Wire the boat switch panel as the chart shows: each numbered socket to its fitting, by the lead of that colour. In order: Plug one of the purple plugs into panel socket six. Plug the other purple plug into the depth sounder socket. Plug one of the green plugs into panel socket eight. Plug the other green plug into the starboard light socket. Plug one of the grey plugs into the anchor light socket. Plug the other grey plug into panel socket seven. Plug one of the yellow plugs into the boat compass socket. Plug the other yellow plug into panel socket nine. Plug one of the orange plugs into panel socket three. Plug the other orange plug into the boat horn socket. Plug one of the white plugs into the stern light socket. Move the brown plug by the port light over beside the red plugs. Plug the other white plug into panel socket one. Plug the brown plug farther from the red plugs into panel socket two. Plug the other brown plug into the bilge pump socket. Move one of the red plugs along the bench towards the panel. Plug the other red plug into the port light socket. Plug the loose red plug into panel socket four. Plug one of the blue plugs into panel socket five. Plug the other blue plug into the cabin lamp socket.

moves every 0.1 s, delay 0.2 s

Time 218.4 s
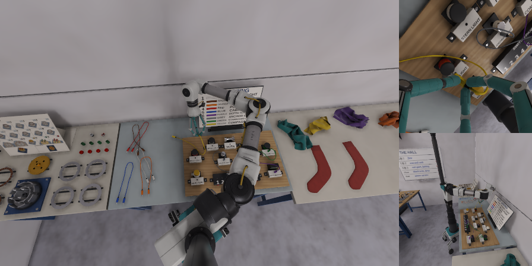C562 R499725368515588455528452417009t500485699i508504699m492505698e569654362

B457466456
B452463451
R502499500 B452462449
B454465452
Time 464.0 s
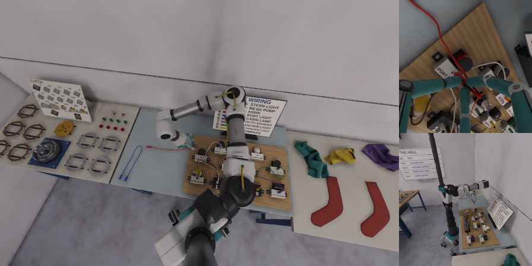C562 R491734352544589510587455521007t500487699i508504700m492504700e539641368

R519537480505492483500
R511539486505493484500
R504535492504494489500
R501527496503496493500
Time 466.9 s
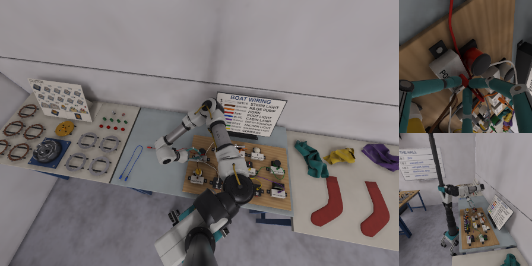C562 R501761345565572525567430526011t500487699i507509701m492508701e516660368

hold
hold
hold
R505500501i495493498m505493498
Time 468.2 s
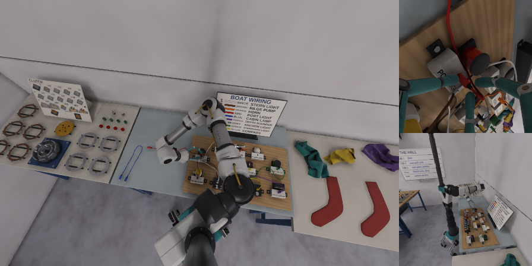C562 R502760345565572525567431527027t500481699i514515700m487515700e516659367

R489488495i500498500m500498500
R487486494
R491489495i500499500
hold
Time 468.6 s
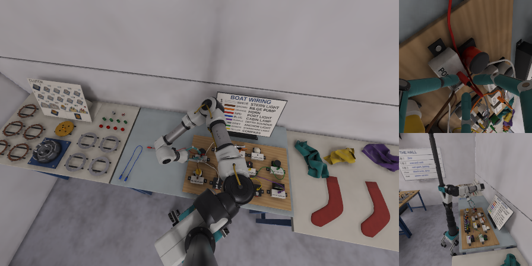C562 R500759344565572525567431527024t500482699i516511699m484510699e515658367

hold
hold
hold
hold
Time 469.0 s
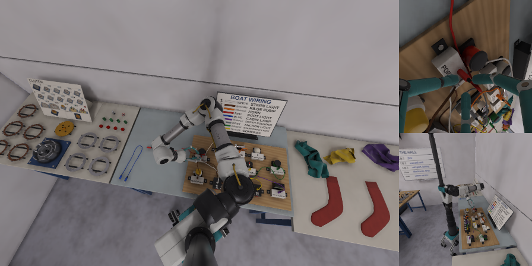C562 R498756343565572525567431527024t500482699i516509700m484509700e514657367

R500499499
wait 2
R500489499
R499477499500500501500
R492465498499500505500
R483459498497500509500
R468463497495500512500
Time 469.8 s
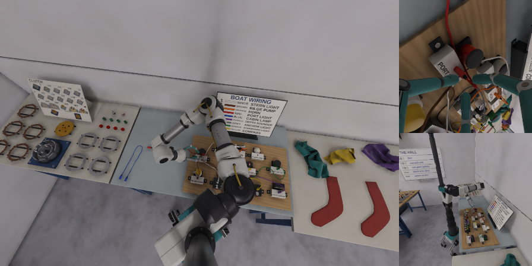C562 R498752343564573525567431527024t500482699i516509700m484509700e515656367

R455472496494500514500
R444484495494500515500
R440491495494500515500
R440495496494500515500e487496497
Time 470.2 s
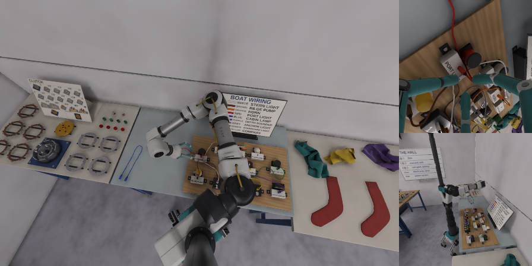C562 R486741342553582521576443530024t500482699i516509700m484509700e518648368

R442497496494500515500e490498498
R448498496495499514500
R455498496496499513500
R471498497
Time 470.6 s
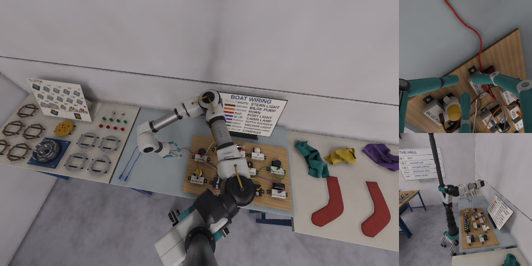C562 R467740341540590515584457534024t500482699i516509700m484509700e513645367

R485499498499500505500
hold
hold
hold
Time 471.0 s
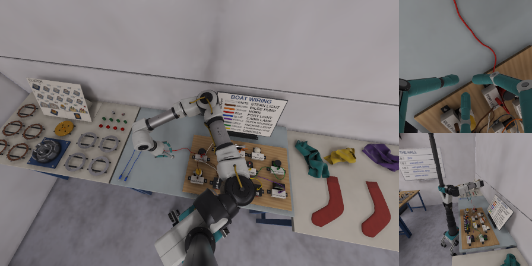C562 R455739340530595512588468536024t500482699i516509700m484509700e511646366

R500499498 B500500499
B499502492
B498507479
B497514464
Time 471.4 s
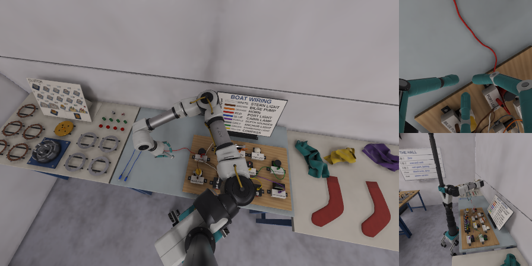C562 R455739340529595512588469536024t500482699i516509700m484509700e511646366

B496519450
B496524439
B495527430
B495528425
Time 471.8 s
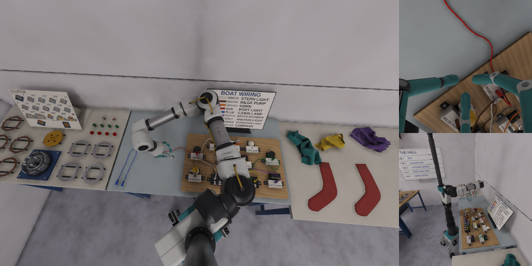C562 R454739339529595512588469536024t500482699i516509700m484509700e509646364

B495528423
B495527425
B495525431
B495522440
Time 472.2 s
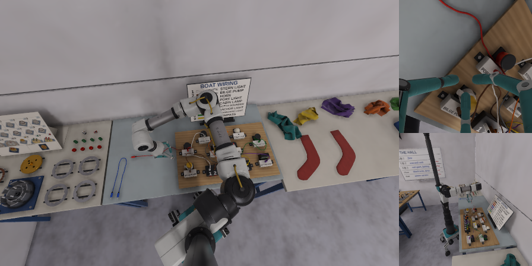C562 R454739339529595512588469536024t500482699i516509700m484509700e508646367

B496518451
B497513465
B499507481
hold
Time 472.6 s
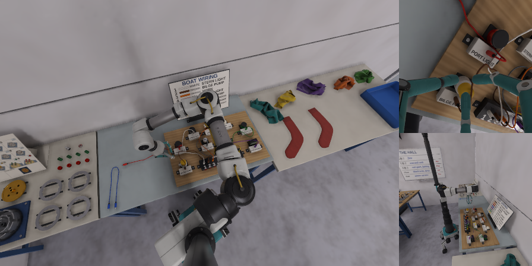C562 R455739340529595512588469535024t500482699i516509700m484509700e511646368

hold
hold
hold
hold
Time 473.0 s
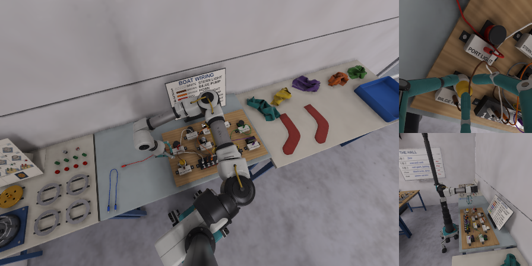C562 R456740340529595512588469536024t500482699i516509700m484509700e513646367

hold
hold
hold
hold
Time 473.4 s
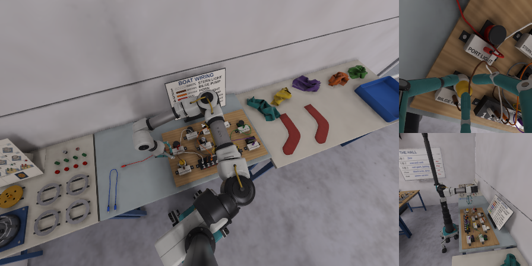C562 R455739340529595512588469536024t500482699i516509700m484509700e512646366

R486499498499500504500
R471498497497500507500
R455498496495500512500
R446498496494500514500
R440498496494500516500
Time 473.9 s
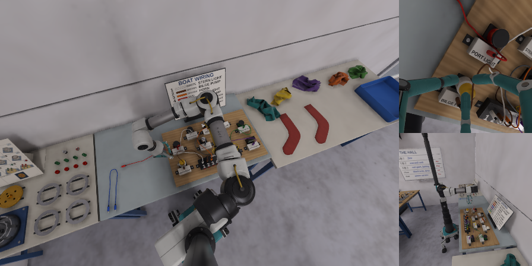C562 R451739339526596511589472536024t500482699i516509700m484509700e510646366

R438498496494499517500
R437499496494499517500
R437499496493499517500
R437499496493500517500
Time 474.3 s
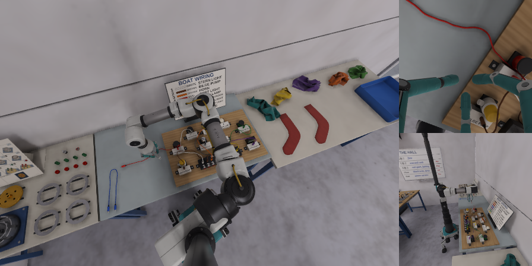C562 R431739338510599504592490537024t500482699i516509700m484509700e506650365

R437499496493500518500
R438502496494500518500
R439506496494500518500
R442515496494500517500
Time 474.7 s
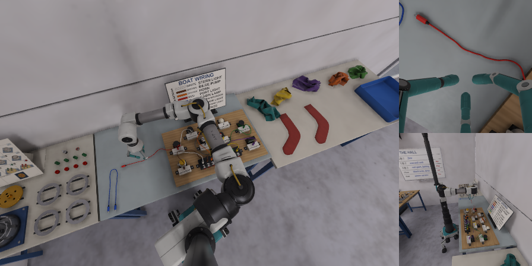C562 R411739337493600496592508538024t500482699i516509700m484509700e500655363

R447525496494500517500
R461535497494500516500
R476541498495500514500e507537496
R489538499496500511500
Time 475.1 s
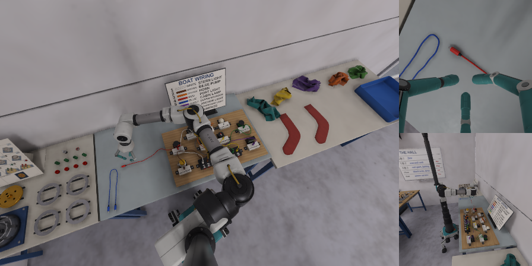C562 R387743335472595487588531537024t500482699i516509700m484509700e494664359

R497531499498500507500
R499519499
hold
hold
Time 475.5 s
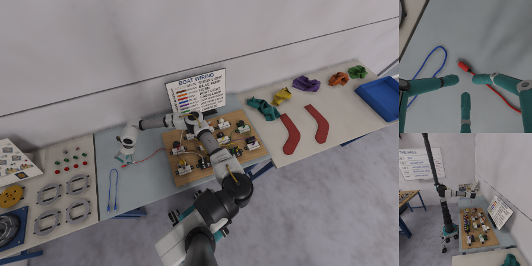C562 R380756334460590482583544535024t500482699i516509700m484509700e496675358

hold
hold
hold
R495510497497501507500
R490521495494502514500
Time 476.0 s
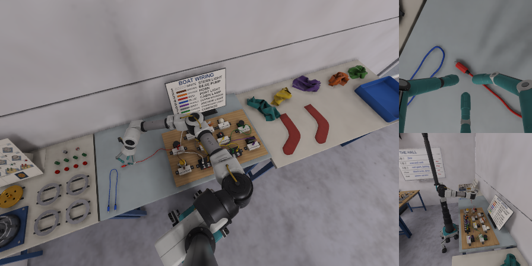C562 R380758334458589482582545535024t500482699i516509700m484509700e497677358

R486531494492503519500
R486532495493503520500
R489530496495502514500
R493526496498501508500
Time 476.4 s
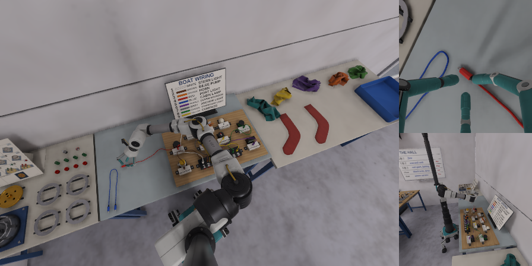C562 R375765333446581477575559530024t500482699i516509700m484509700e501685357

R496516497
hold
R500503498
hold
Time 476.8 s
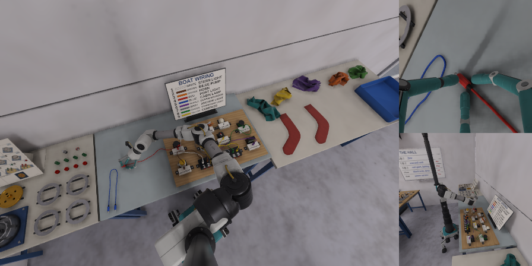C562 R372772332438574476569567527022t500482699i515507699m485507699e504696353

Ri501503501m499503501
Ri501504501m499504501
Rt500503500i487495498m513496498
hold
Ri490496498m511496498
Ri496501500m503502500
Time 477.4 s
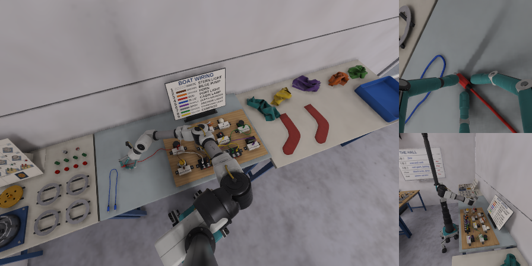C562 R372772332437574476569567527019t500482699i514506699m486506699e503697353

Ri496502500m503504500
hold
hold
hold
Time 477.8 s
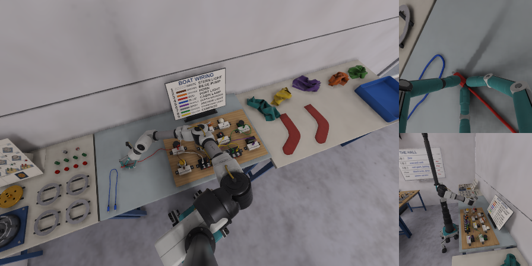C562 R372773332438574476569567527009t500485699i508504699m492504698e504697352

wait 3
R500499499
hold
hold
R500497499
R500494499
R500490498
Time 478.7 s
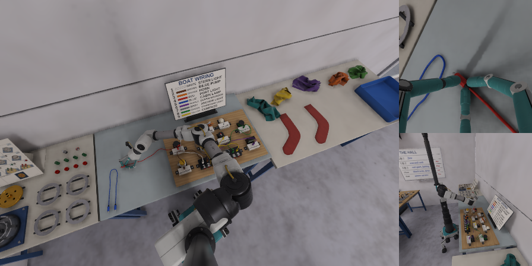C562 R372773332438574476569567527010t500485699i508504699m492505699e504697353

R500486498i495499499m505500499
R500488498i493498498m507498498
Ri491497498m509497498
Rm510496498
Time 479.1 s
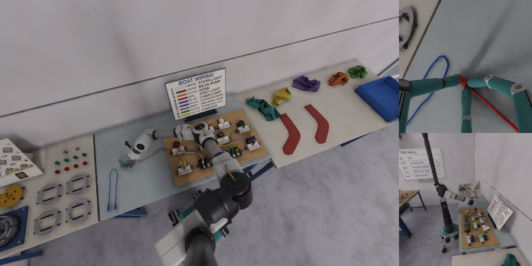C562 R372770332438574476569567527011t500485699i508506699m492507699e504695353

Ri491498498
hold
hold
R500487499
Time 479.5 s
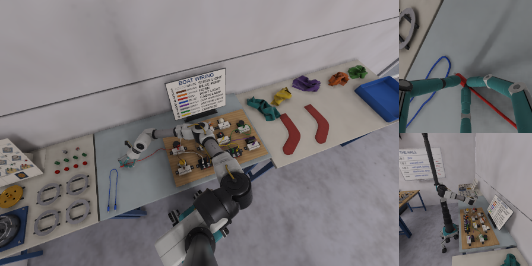C562 R372769332438574476569567527009t500485699i508504700m493505700e504694354

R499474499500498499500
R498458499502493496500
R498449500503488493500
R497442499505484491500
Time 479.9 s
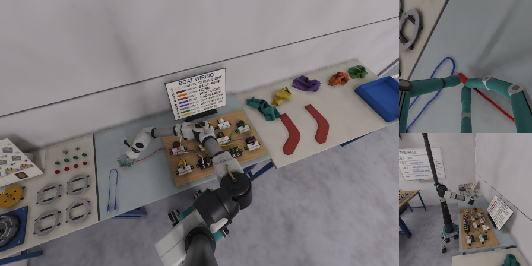C562 R372764332438575475569567528005t500485699i505504699m496504699e504693355

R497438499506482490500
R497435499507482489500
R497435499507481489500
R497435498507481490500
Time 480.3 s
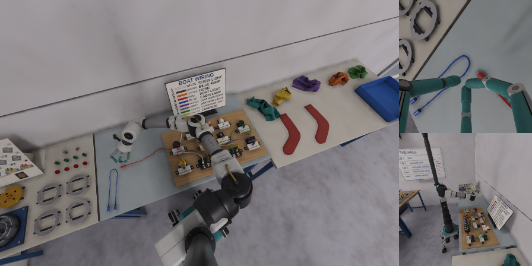C562 R372746332451582470569558544005t500485699i505504699m496504699e498681357

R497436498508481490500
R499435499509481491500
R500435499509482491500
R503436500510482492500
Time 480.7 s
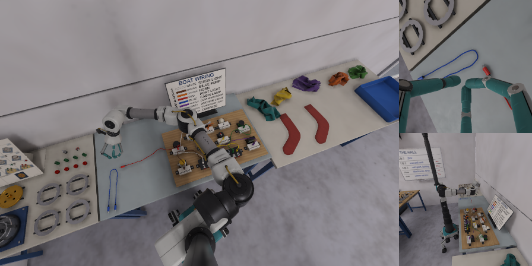C562 R373724332468589468563545563005t500485699i505504699m496504699e487665355

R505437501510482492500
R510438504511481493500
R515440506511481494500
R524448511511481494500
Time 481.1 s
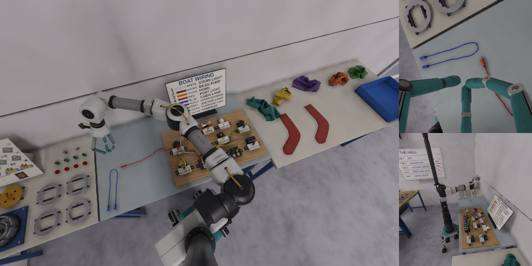C562 R375703333483595473551532580005t500485699i505504699m496504699e477649349

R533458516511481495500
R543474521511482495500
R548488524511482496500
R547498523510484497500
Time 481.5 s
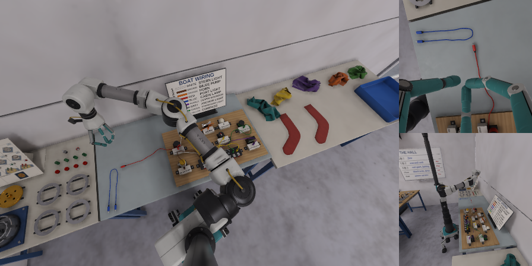C562 R384687339493598483533518593005t500485699i505504699m496504699e476635347

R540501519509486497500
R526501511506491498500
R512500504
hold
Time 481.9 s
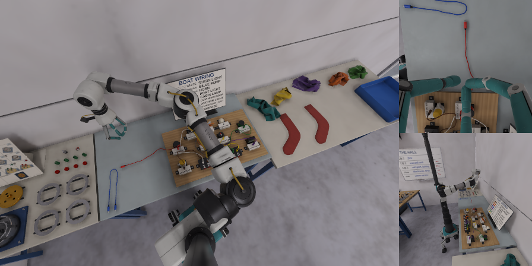C562 R398686346498600493518507598005t500485699i505504699m496504699e487631353

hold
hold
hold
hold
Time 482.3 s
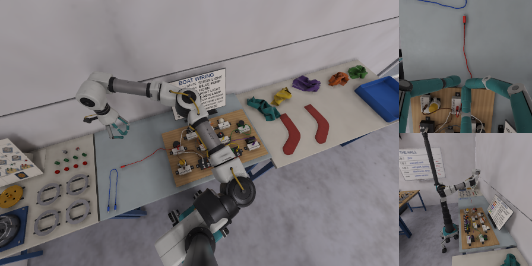C562 R401686348499600496514504599005t500485699i505504699m496504699e489630354

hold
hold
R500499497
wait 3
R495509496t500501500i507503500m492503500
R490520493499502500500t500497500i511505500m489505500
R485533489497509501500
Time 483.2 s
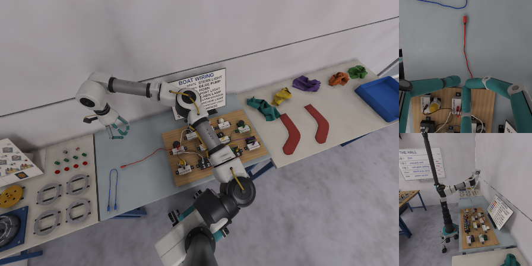C562 R401686348499600496514504599005t500485699i505504699m496504699e489630355

R483539488494515501500
R483542488493520502500i502501500e496526502
R483544488492522503500m499500500
R482544487492523504500
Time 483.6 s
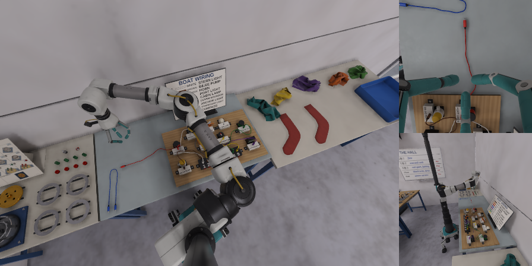C562 R397695345498600493522507597022t500482699i515509699m485509699e486636354

R482544487492522504500
R483544487492522505500
R483544487493522505500
R484544487493522506500
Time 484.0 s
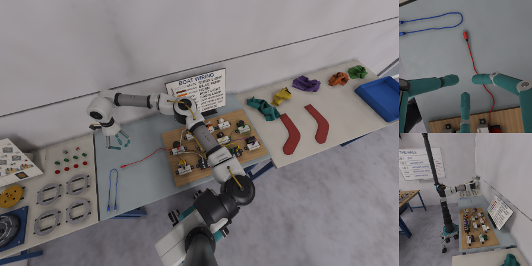C562 R391710341492598484545517587023t500482699i516509699m484509699e485645355

R485544487494522506500
R486545488494522507500
R488546489494522507500
R489547490495523507500
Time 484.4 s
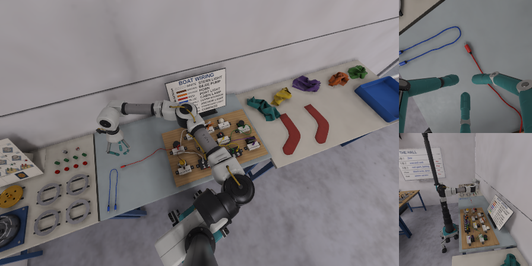C562 R385723337483597480563526573023t500482699i516509699m484509699e487656356

R492548491495523507500
R494548492496522508500
R497546493496520508500
R499540495497516507500
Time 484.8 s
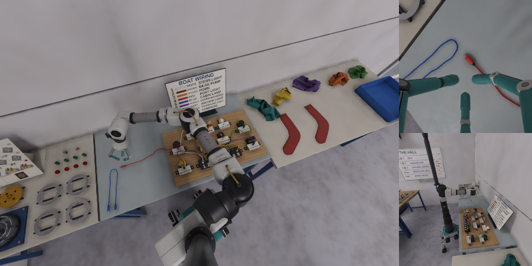C562 R380739334471593480577536553023t500482699i516509699m484509699e490667357

R500532497498511504500
R500520498
hold
hold
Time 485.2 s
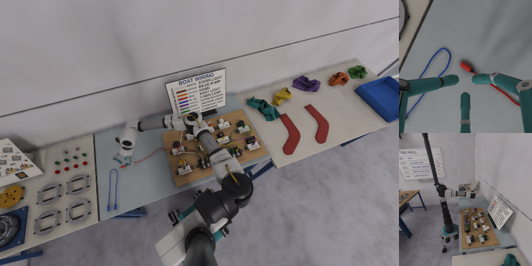C562 R378756332458589484584545531023t500482699i516509699m484509699e495675357

hold
hold
R494510498498499508500
R489521497495498515500
R487531497493497519500
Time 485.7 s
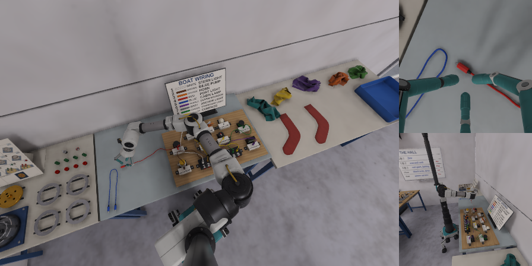C562 R378758332458589484584545530023t500482699i516509699m484509699e495677357

R487532498493497519500
R490530498495498514500
R494527499
R496517498
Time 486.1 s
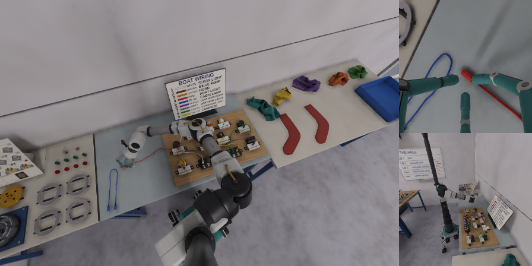C562 R373766331443579477574561529023t500482699i516509699m484509699e501690355

R498508498
hold
Ri501503501m500502501
Rm500503501
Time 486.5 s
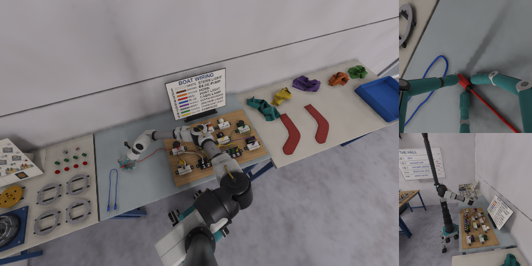C562 R371772331438574474569567528022t500482699i515507699m484507699e502698351

Ri502504501
Rt500503500i488495498m513496498
hold
Rm510496498
Ri493498499m506499499
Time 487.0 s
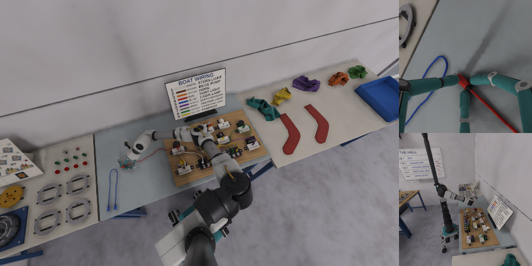C562 R371773331438574475569567528013t500483699i510505698m490505698e502698351

Ri493500499m506500499
hold
hold
hold
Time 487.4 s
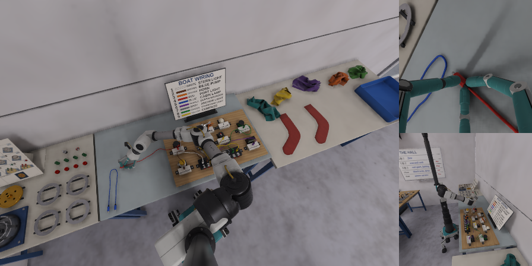C562 R371773331438574475569567528009t500485699i508503699m492503699e502698351

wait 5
R500498498
R500497498
R500494498
R500490499
R500486499
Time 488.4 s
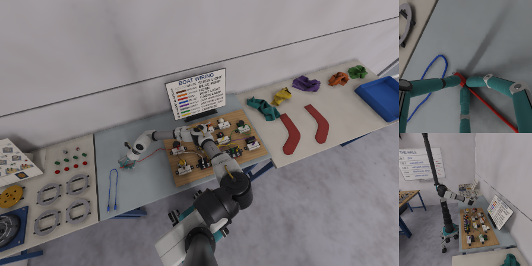C562 R371773331438574475569567528009t500485699i508504699m492504699e502698351

R500488499
hold
hold
hold
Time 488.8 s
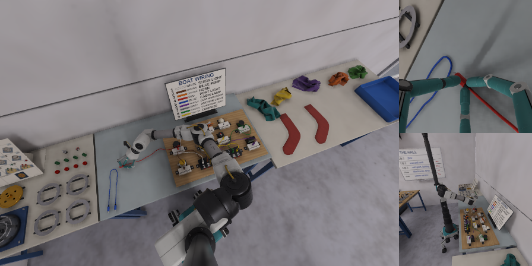C562 R371770331438574475569567528009t500485699i508504699m492504699e503696353

R506490502
R513481505501499500500
R522469508502496499500
R527462509503493497500
R530455511505488494500m508498498e515467519
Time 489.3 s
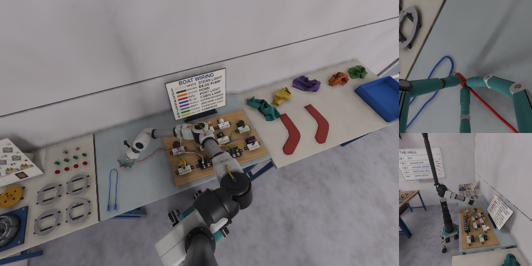C562 R373767332438574475569567528009t500485699i507504699m492504699e505694354

R531453512506484492500m509498498e510463517
R531451512507481491500m510497497
R531451512508480490500m509498498
R530450511508480490500i493499498
